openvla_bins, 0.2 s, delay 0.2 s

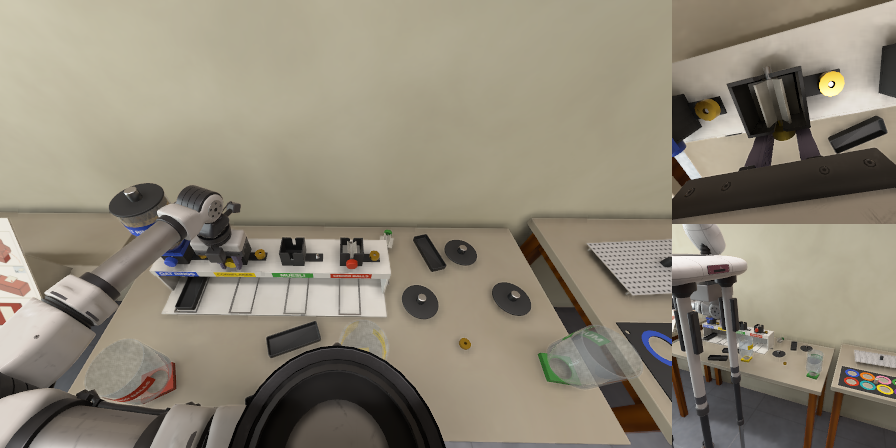R -276 106 673, -4 65 76, 100 3 3, 28. Base. Head 1 49. Camera 734, 0 -66 -75

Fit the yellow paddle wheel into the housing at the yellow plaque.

130 128 128 127 127 127 94 128 128 128 128 128
